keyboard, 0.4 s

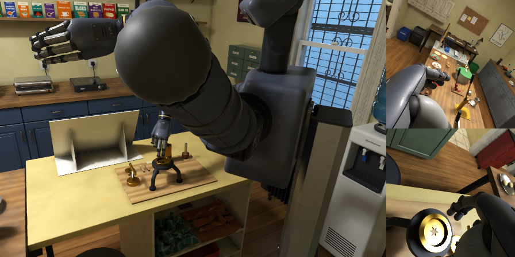R -109 596 1127, -9 99 6, -11 5 -99, 68, tips 15 7 124, 24 90 126, 6 90 125, -10 40 66, -22 39 59. L -270 79 621, -76 37 53, 60 9 79, 96, tips 15 12 123, 21 -106 124, 4 -106 125, -13 -107 122, -28 -104 102. Base. Camera 760, 2 39 92, 100 -4 0

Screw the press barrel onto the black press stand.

R> d3 f2 w48 i2 e14 j7 x7 thumb 0 1 0 index 0 -2 -1 middle 0 -3 0 ring 0 0 1 little 1 0 0
